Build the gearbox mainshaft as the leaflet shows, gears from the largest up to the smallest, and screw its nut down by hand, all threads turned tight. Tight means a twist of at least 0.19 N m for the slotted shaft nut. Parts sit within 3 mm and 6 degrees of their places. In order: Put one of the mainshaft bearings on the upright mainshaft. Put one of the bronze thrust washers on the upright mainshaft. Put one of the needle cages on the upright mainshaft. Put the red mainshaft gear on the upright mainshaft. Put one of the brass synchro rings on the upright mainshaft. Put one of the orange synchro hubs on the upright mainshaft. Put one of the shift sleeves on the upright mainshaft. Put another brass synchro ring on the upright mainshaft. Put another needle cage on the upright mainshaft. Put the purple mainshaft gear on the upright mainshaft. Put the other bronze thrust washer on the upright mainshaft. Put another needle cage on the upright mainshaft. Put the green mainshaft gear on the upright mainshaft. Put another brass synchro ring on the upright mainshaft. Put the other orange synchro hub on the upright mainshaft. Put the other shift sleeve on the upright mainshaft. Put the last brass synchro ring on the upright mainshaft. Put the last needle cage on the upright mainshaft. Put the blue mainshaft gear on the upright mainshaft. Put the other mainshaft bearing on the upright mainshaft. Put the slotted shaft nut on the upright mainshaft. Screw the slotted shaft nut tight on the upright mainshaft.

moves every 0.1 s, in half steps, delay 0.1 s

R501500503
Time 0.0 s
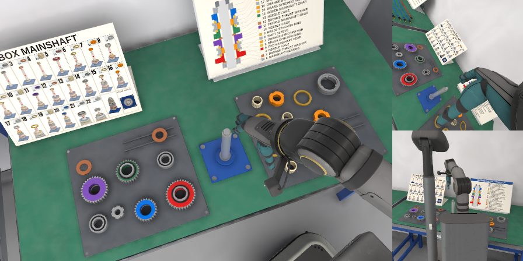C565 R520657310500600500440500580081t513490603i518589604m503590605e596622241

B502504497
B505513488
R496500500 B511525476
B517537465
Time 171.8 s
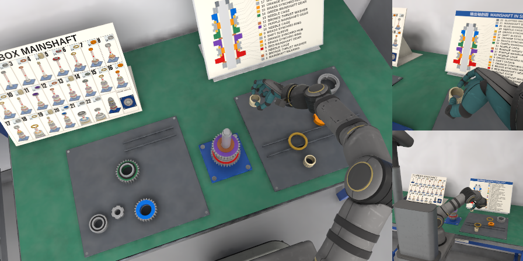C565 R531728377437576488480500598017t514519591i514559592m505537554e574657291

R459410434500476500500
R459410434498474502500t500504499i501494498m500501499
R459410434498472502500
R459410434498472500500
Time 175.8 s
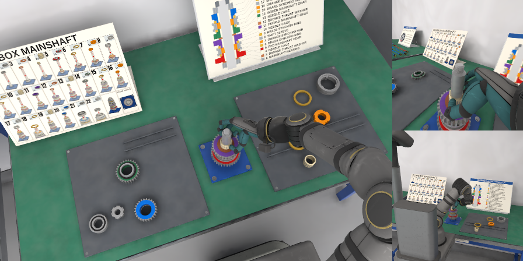C565 R508717338442575469445493583022t514515591i514562592m505537556e571638274

Rm500500504
Rm500500503
hold
hold
R502474502m500500501
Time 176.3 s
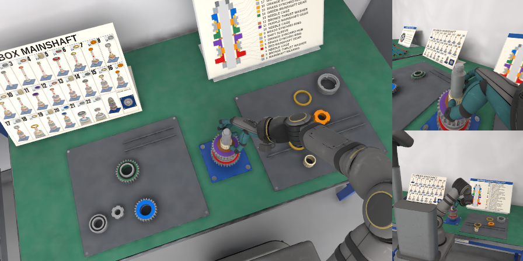C565 R508717338442575469445493583023t514515591i513564592m505537562e571638274

R506446504t499498500i500503499m500500501
R508414506t499493501i500506500
R504396504500498500500
R476392499498496500500
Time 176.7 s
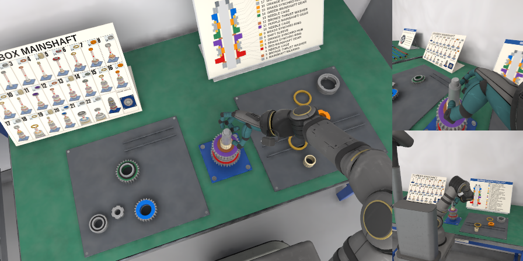C565 R509707339442576469445493584029t513511591i513568592m505536562e568634270

R444404491
R409436481496496502500
R387468472496496502500
R377494470496496500500
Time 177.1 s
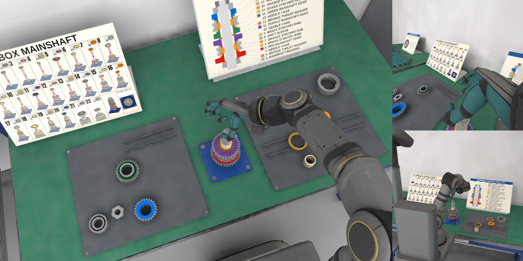C565 R498691337443575467444494582033t513508592i513570592m505536562e560628263

R375510470496496500500
R377528470496496500500
R383546472496496500500
R393564475496498500500
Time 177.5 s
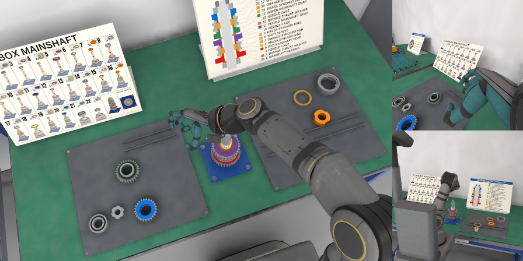C565 R476694331444574463441496581033t513508592i513570592m505536562e555628266

R401578477496498500500
R407588477498496500500
R409592478498496500500
R411594480498498500500
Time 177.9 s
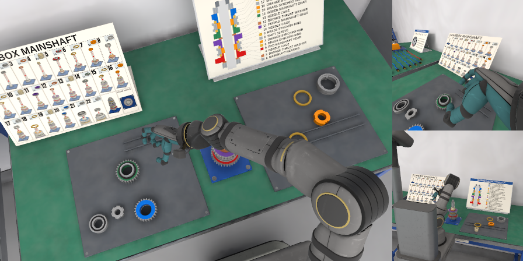C565 R457708326445573459439499579033t513508592i513570592m505536562e551635279

R413592478498498500500
R423582482
R437566485
R462542492
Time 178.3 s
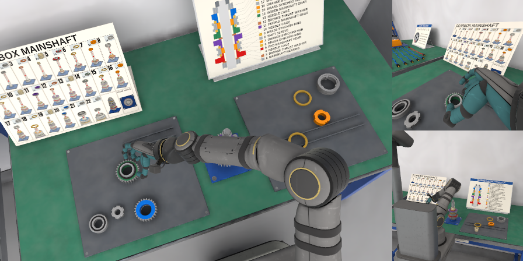C565 R442723323446573457438500578033t513508592i513570592m505536562e545647292

hold
R498504500
hold
hold
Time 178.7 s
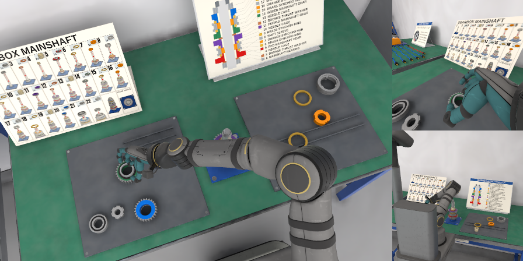C565 R438727322446573458438499579033t513508592i513570592m505536562e542653295

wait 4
R493512514498502500500
R487526525498504500500
R482546531500506500500
R483556527500506500500
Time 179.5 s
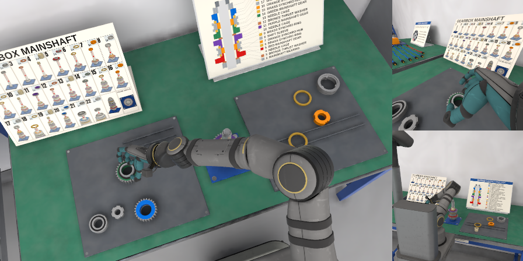C565 R437729324446573458439500579033t513508592i513570592m505536562e540654296

R489560517
R496554508500504500500
R500542502
R502528502
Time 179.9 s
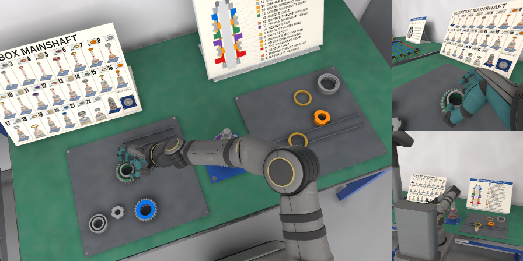C565 R435740327445573459441500581033t513508592i513570592m505536562e538664301

R502514500
hold
hold
R500500500t500503499i500497499
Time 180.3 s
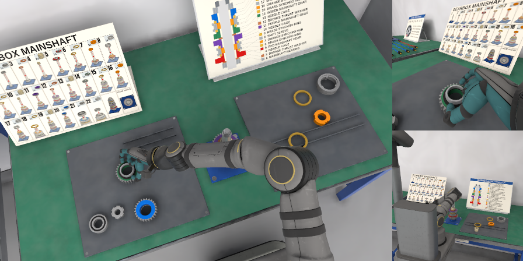C565 R435743328444573460442500581033t513508592i513570592m505536562e539668302

Rt500505499i500495500
Rt500505499i500495500
Ri500495500
Rt501505500i501495500
